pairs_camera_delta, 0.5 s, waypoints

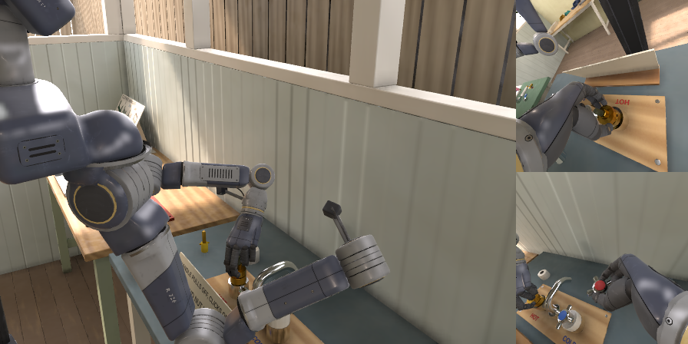R 161 199 953, -42 46 78, 80 -21 56, 13, tips 15 27 124, 16 64 125, 6 45 62, -10 43 55, -22 42 51. L -50 244 1194, 0 94 35, 37 -32 87, 37, tips 15 -21 125, 24 -73 126, 6 -72 126, -10 -40 66, -22 -39 60. Base. Camera 740, 0 -94 -35

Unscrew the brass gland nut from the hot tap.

R: position x=-1 y=+0 z=+1 grip=-12 thumb thumb_x=+4 thumb_y=+38 thumb_z=-17 index index_x=+8 index_y=-38 index_z=-22 middle middle_x=+0 middle_y=+0 middle_z=+0 ring ring_x=+0 ring_y=+0 ring_z=+0 little little_x=+0 little_y=+0 little_z=+0 | L: rotation rx=+0.0 ry=+4.1 rz=+1.4 grip=-19 thumb thumb_x=+2 thumb_y=-30 thumb_z=-10 index index_x=-2 index_y=+15 index_z=-4 middle middle_x=-1 middle_y=+13 middle_z=-5 ring ring_x=+0 ring_y=+0 ring_z=-3 little little_x=+1 little_y=+0 little_z=-3 | base forward=+0 left=+0 turn_left=+0.0
